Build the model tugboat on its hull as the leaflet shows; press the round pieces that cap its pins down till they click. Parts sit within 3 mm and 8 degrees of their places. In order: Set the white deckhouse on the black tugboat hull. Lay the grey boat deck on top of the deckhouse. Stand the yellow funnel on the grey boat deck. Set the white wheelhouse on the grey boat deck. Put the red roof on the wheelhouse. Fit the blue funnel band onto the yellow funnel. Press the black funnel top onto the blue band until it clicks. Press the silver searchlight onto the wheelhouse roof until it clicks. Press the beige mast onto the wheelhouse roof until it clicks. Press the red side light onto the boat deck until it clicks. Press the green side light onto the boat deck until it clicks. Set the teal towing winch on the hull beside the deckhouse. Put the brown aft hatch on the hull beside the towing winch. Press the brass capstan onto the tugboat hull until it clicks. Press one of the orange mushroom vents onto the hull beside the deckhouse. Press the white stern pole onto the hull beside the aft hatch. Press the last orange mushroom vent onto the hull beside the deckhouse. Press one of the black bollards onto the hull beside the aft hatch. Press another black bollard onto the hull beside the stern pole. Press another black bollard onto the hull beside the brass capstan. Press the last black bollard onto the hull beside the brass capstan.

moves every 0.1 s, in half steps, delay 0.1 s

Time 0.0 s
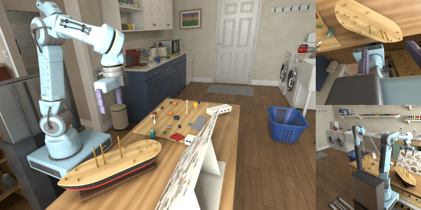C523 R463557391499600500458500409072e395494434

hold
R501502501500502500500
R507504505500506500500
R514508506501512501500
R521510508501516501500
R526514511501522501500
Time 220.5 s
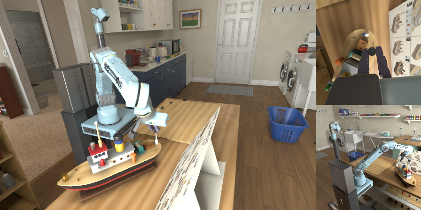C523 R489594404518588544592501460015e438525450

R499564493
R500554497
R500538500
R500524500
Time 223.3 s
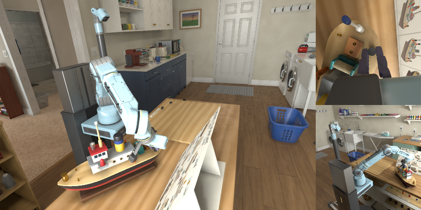C523 R488614403520586546591502458015e439535442

hold
hold
R503496500500500497510
hold
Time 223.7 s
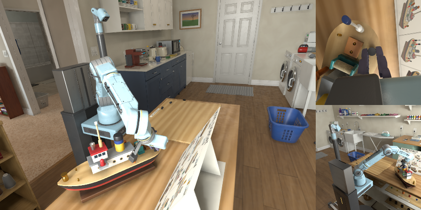C523 R488614403520586546591502458015e439535442

hold
hold
R501492499
R499484499
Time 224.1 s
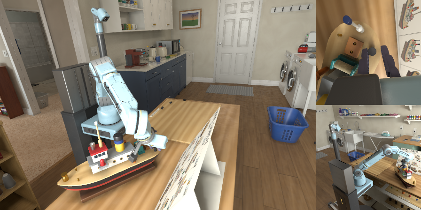C523 R488614404520586547591501458025e438535442

R497472497
R496458501499500501500
R498448515494500502500
R501438537488498505500
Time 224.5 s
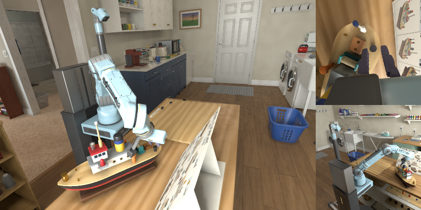C523 R488607404520587546591501458025e438532444

R502436557485498508500
R504438574483498507500
R503448585478496509500
R504456592477496510500
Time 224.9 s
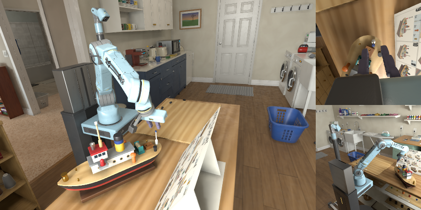C523 R488594417515592535591501460025e436518458

R507466598477496510500
R505474599477496510500
R507482601475496511500
R505490602474496510500
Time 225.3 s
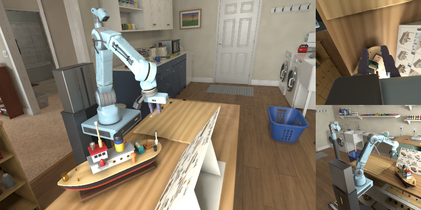C523 R490587438506598518593501462025e435503479

R507498604475496508508
R505502602475496508500
R507506601474496510500
R507512604474496510500
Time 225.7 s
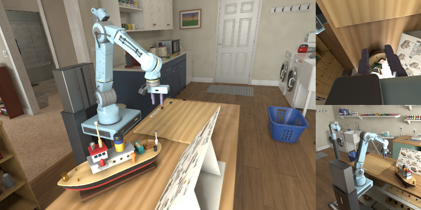C523 R491587461499600499594500465033e432496498

R508516602475498508500
R508520602475498508500
R507522601475498508500
R507526601475496508500
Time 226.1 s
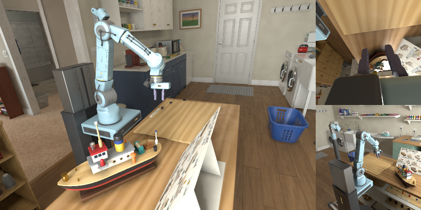C523 R493590483493598479595500468033e431494509

R505530599475496508500
R505532599475498508500
R505536599475498508500
R507538598477498507500
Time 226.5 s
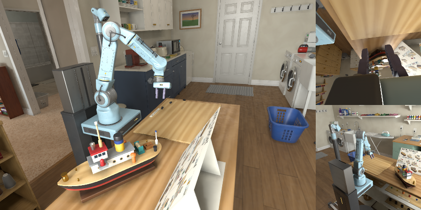C523 R494596504487591461595500470033e438496514

R506540597477498507500
R506542597477498507500
R506544597477496507500
R506546594477496507500
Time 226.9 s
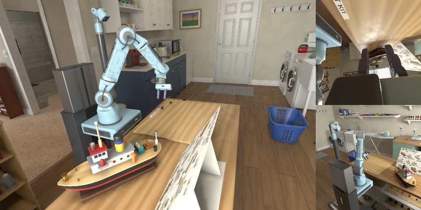C523 R496605525484582445596500472033e455502522

R506548591476498506500
R506550588476498506500
R504548582478496506500
R504548574481496506500
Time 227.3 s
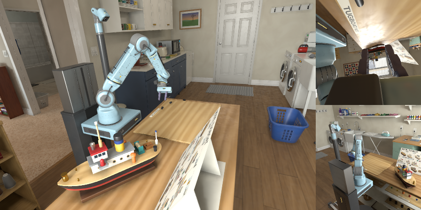C523 R497616545482569430597500475033e472515538

R502544557486498505500
R502540541489500502500
R500532524493500501500
R500524506
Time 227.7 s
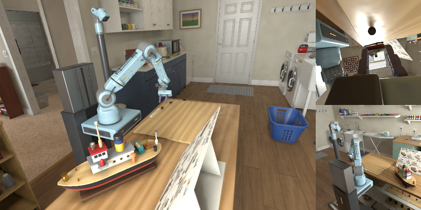C523 R498625556481561423597500476033e480528553

R499514496
R499504496500500500500
hold
R500500500
hold
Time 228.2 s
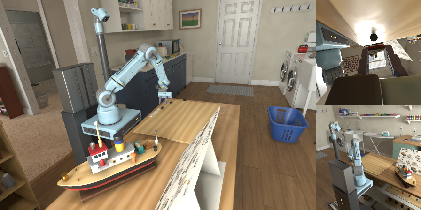C523 R497627556481560422597500476033e482530555

R501504499
R502510493
R502520487
R502528485
R501528486
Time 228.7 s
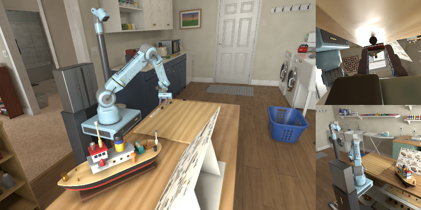C523 R498629555481560423597500476033e483532554

R502520490
R502512493
hold
hold
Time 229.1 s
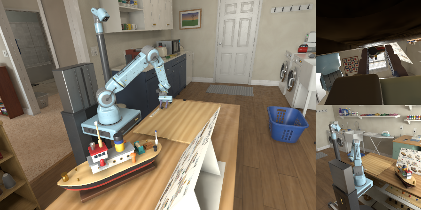C523 R498634552481560422597500476033e486534554

R500502500500500500467
hold
hold
hold
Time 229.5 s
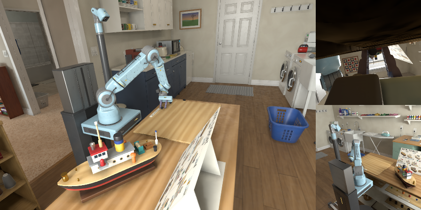C523 R498634552481560422597500476021e486535554

hold
hold
hold
hold
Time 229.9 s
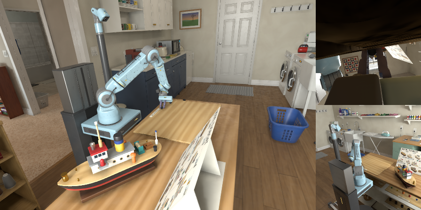C523 R498634552481560422597500476015e486535554

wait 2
R500492500
R500480497
R497468484504504499500
R493462468510510499500
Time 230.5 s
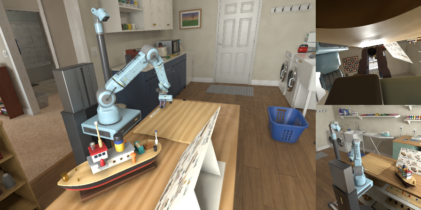C523 R498631552481560423597500476015e485533553

R492458451516516497500
R489456440519522494500
R487458428522526491500
R486460421523526490500
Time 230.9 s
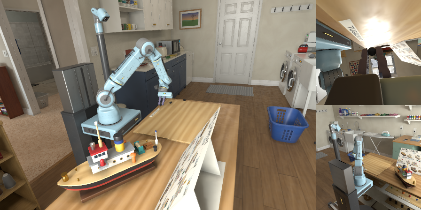C523 R496622541474570434593500463015e479522541

R486462418525526489500
R488466420523528487500
R488470420522528486500
R488472420522526486500
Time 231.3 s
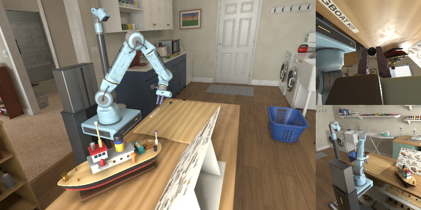C523 R493615523469583454583500445015e467509522

R488474420521526484500
R489476419519528483500
R489478419518528481500
R489480419518526481500
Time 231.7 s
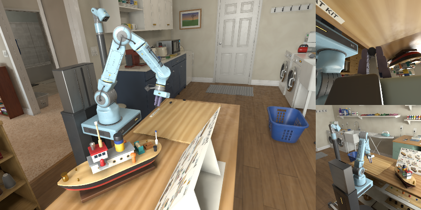C523 R490609506473593474570501429015e452501511

R491482417517526480500
R491482417517528480500
R491484417515528478500
R491486417514526477500
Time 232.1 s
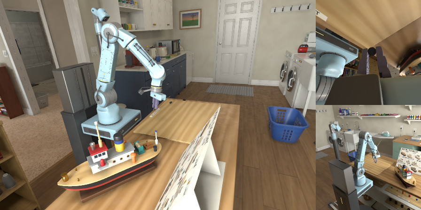C523 R487605486486599493552501414015e438497503

R491488417511526477500
R492488416511528477500
R494490417510528475500
R492492416509526474500
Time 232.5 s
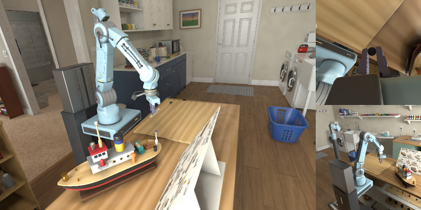C523 R485602468504600503533501406015e432496498

R491494414507528475500
R491496414507528475500
R492498416506526473500
R491500414503528473500
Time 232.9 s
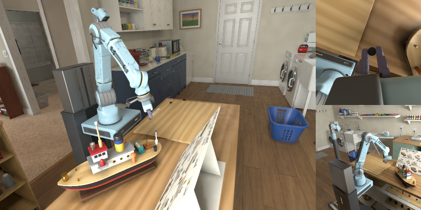C523 R484602452521598505516502401015e429497492

R492504413502528475500
R494506415500526473500
R493510420499524474500e469518442
R493514432500522479500
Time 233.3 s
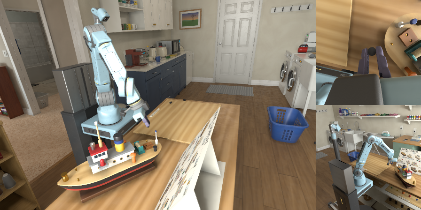C523 R482603433541591500496501400015e424500482

R493520444498518483500
R495522459499514487500
R499522477499508493500
R501520492
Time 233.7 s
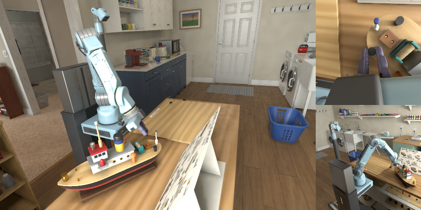C523 R481607422551586494484502401015e419504471

hold
R499504501
hold
hold
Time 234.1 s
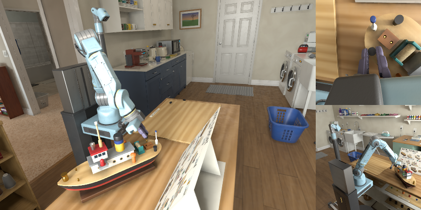C523 R481609422551586493484502401015e418506468

R500504500501500501500
R500508500
R501510499503500500500
R499508499
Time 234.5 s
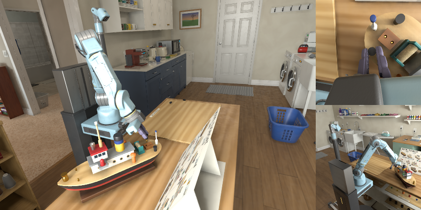C523 R481610422550586494484502401015e418506468

R499508499
R500510500
R501512501
R500514500
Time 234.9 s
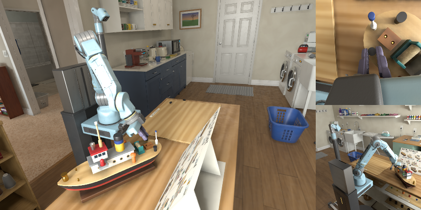C523 R481612422550586494484503401015e418507466

R500514500
R503516500501500501500
R504518502
R506520500
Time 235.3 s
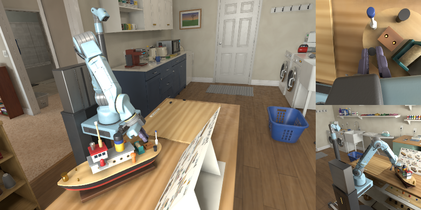C523 R481614422550586494483503401015e418509464

R506522500503500503500
hold
hold
R504512502501500501500
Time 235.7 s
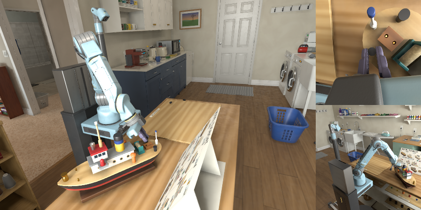C523 R481614422550586494483503401015e418509464

R503504500500500500500
R503500500
R501496501
R501494501
